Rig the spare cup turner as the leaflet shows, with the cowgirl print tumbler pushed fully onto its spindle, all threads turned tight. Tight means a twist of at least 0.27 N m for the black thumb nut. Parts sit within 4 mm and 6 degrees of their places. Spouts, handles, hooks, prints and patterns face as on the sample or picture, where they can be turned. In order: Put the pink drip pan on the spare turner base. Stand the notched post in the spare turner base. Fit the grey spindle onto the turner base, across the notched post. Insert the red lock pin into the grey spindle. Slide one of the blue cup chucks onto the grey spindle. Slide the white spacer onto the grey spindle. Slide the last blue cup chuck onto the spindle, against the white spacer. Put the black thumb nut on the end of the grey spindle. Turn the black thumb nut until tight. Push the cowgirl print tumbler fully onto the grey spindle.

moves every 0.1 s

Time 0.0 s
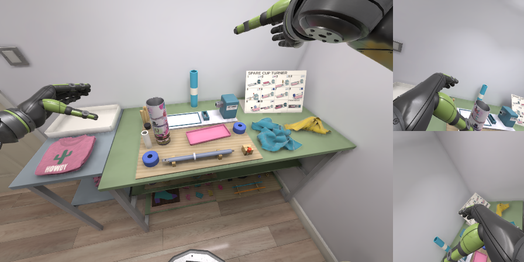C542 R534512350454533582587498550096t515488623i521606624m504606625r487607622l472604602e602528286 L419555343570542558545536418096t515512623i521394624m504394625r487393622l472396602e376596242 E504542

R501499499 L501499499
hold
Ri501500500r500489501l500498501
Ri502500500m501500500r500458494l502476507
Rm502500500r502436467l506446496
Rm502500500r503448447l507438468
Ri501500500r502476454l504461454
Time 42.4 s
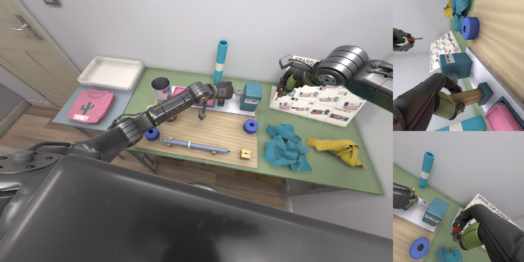C562 R576602344495600502527500596008t515536623i524558624m505559624r490543556l478541551e622551260 L532635378513560579401503514012t513468624i523441625m506440625r490457556l478458551e439607305 E514562

L498512498t506474489i498513495m499514493
L498514499
L498514500
L498513500
L497510499
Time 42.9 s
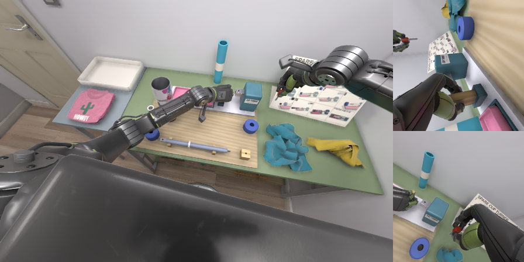C562 R577602344495600502527500596008t515536623i524558624m505559624r490543556l478541551e622551260 L532639378513560579401503514011t512467624i523442625m505440625r490457556l478458551e439608304 E514562

hold
hold
L498504499t506480494i499510497m500510496
L499502499500500500500t502493498i500503499m500504499
L499501499t500501500i500499500m500499500
L499500499t500503500i499497500m500497500
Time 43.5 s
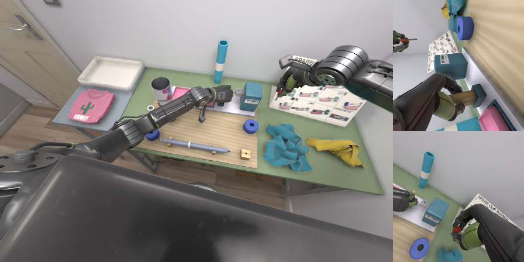C562 R577602344495600502527500596008t515536623i524558624m505559624r490543556l478541551e622551260 L532639378513560579401503514013t512469624i524441625m505440625r490457556l478458551e439608303 E514562

L499499500t500504500i500495500m500495500
L499494499t502508500i500490500m500491500r500502503l501502504
L498479495t503506500m500493500r500503504l500501503
L498467492t502503500i500495500m501496500r500502506l501502506
L498469493t501500500r500501503l500501503
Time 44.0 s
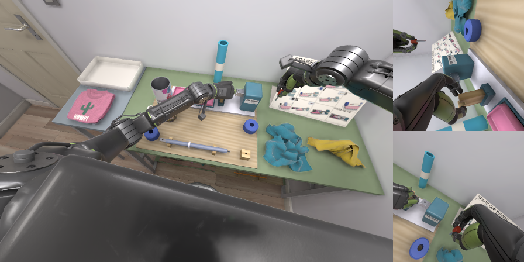C562 R576602344495600502527500596008t515536623i524558624m505559624r490543556l478541551e622551259 L532632376513560579401503514030t514476624i523431625m506431625r490460560l478460554e438607304 E514562

L499480495r500500502l500500503
L499490497r500500502l500500502
hold
Lr500500502
Lt501500500r500500502l501500501
Lr500500502
Lr500500502
Ll500501501
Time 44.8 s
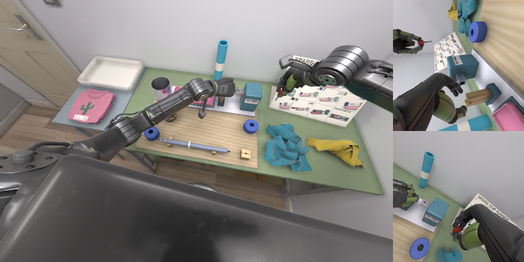C562 R576602344495600502527500596008t515536623i524558624m505559624r490543556l478541551e622551260 L532627375513560579401503514030t515476624i523431625m506431625r490460566l479461559e437606305 E514562

hold
hold
L498502492501503499500t500502500i500498500m500498500
L495506485502507498500
L489508477503511498500
L485507470504515499500
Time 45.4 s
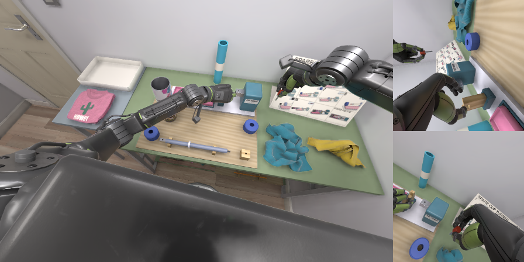C562 R576602344495600502527500596008t515536623i524558624m505559624r490543556l478541551e622551260 L529630368524557579404504527033t515477624i523429625m506429625r490460566l478461560e430606303 E514562

L482507466505517502500
L482505466505517504500
L483503467504517507500
L484502470503516510500
L485501472503515512500
